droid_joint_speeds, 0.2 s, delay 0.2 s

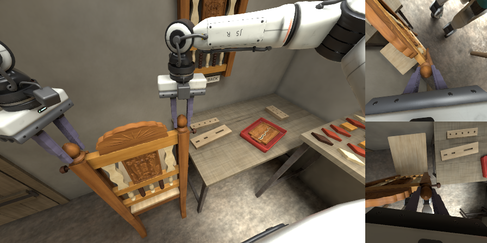R joints 119 31 -111 93 -66 83 68, 477 -146 381, 0 0 -100, -21 -98 0, 35. L joints 108 40 -96 98 -76 93 -61, 466 184 381, 1 0 -100, -88 48 -1, 35. Torso joints 367. Base. Head -20 41. Camera 149 -29 694, 71 -26 -66, -34 -94 0

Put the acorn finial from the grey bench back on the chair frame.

[0.24, -0.09, -0.33, 0.04, 0.20, -0.22, 2.16, 0.81, -0.13, 0.00, 0.17, -0.01, -0.07, 0.10, -2.23, 0.81, 0.000, 0.000, 0.000, 0.00, 0.00, 0.00]
